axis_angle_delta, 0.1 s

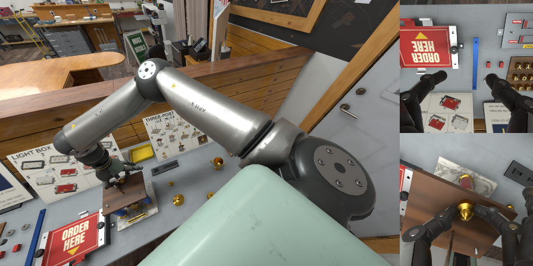R 522 75 195, 0 0 -100, 25 -97 0, 19, tips 0 -20 144, 23 82 143, 0 17 146, -23 89 140. L 514 500 262, 0 0 -100, 33 94 0, 55, tips 0 37 144, 23 -102 129, 0 -36 147, -23 -103 129. Base. Camera 117 -45 787, 51 -42 -75, -63 -77 0

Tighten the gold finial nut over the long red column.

right position: 0.0 0.0 0.1; rotation: 0.02 0.03 -1.00 14.0; gripper: 0.5; thumb: 0.0 3.2 -1.7; index: 0.0 -0.5 0.2; middle: 0.0 -4.3 -2.9; ring: 0.0 0.0 0.0
left position: 0.0 0.0 0.0; gripper: 5.6; thumb: 0.0 0.0 0.0; index: 0.0 0.1 0.0; middle: 0.0 0.0 0.0; ring: 0.0 0.1 0.0
base: 0.0 0.0 0.0
